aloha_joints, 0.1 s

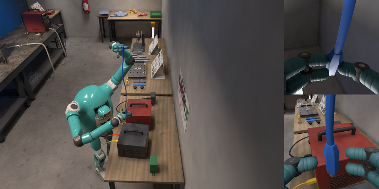R joints 77 45 -51 104 135 -52 34, 355 94 343, -35 88 -31, 92 38 5, 36, tips 0 -27 130, 12 26 131, -12 26 130. L joints 154 63 -64 81 68 -60 -35, 382 82 964, 88 -36 29, 40 91 -9, 10, tips 0 16 130, 12 -11 130, -12 -11 131. Torso joints 483. Base. Camera 1375 -810 1565, -54 59 -60, 74 67 -1
[2.689, 1.100, -1.124, 1.408, 1.182, -1.049, -0.604, 0.08, 0.000, 0.016, 0.130, 0.012, -0.011, 0.130, -0.012, -0.011, 0.131, 1.342, 0.779, -0.893, 1.810, 2.350, -0.912, 0.601, 0.29, 0.000, -0.027, 0.130, 0.012, 0.026, 0.131, -0.012, 0.026, 0.130, 0.483, 0.000, 0.000, 0.000]

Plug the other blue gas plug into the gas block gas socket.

[2.690, 1.100, -1.123, 1.407, 1.184, -1.050, -0.605, 0.00, 0.000, -0.005, 0.114, 0.012, 0.008, 0.115, -0.012, 0.003, 0.123, 1.342, 0.780, -0.893, 1.810, 2.350, -0.912, 0.601, 0.22, 0.000, -0.023, 0.130, 0.012, 0.021, 0.131, -0.012, 0.022, 0.130, 0.483, 0.000, 0.000, 0.000]
